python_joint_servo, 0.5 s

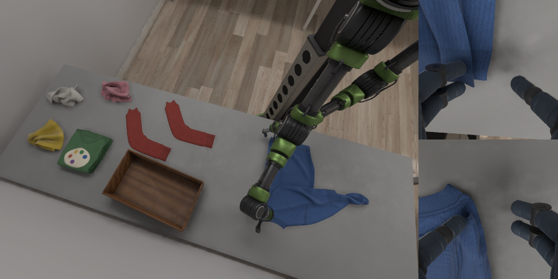R joints 47 27 55 39 -93 74, 487 -563 817, 0 0 -100, -55 -83 0, 46, tips 0 -32 146, 12 31 147, -12 31 146. L joints -78 20 66 32 -60 125, 143 -332 817, 0 0 -100, -55 -83 0, 46, tips 0 32 145, 12 -31 146, -12 -31 146. Torso joints 699. Base. Camera 404 -787 1835, -32 11 -94, 30 95 1
right.servo_j([0.828, 0.479, 0.957, 0.675, -1.616, 1.295])
right.gripper.move(0.046)
right.move_thumb(0.000, -0.032, 0.146)
right.move_index(0.012, 0.031, 0.147)
right.move_middle(-0.012, 0.031, 0.146)
left.servo_j([-1.369, 0.346, 1.159, 0.556, -1.041, 2.181])
left.gripper.move(0.046)
left.move_thumb(0.000, 0.032, 0.145)
left.move_index(0.012, -0.031, 0.146)
left.move_middle(-0.012, -0.031, 0.146)
torso.move(0.699)
base.move(0.000, 0.000, 0.000)

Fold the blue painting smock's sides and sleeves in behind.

right.servo_j([0.830, 0.442, 1.128, 0.740, -1.724, 1.380])
right.move_thumb(0.000, -0.033, 0.145)
right.move_index(0.012, 0.032, 0.147)
left.servo_j([-1.291, 0.239, 1.414, 0.647, -1.129, 2.143])
left.move_thumb(0.000, 0.033, 0.145)
